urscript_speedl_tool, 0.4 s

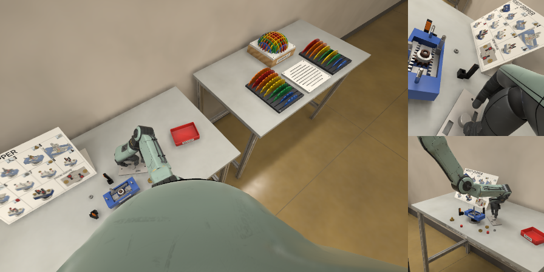R -382 933 415, -2 100 0, -99 -2 -14, 16, tips 19 31 149, 20 80 150, 8 52 80, -14 50 72. Base. Camera 988, 0 85 53, 100 0 0

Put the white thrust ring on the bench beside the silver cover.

speedl(in_tool([0.039, 0.017, -0.186, -0.03, -0.11, -0.54]), a=5)
rq_move(220)
set_thumb([0.000, 0.000, 0.000])
set_index([0.000, 0.000, 0.000])
set_middle([0.000, 0.002, 0.005])
set_ring([0.001, -0.003, 0.015])
set_base([0.000, 0.000, 0.000])
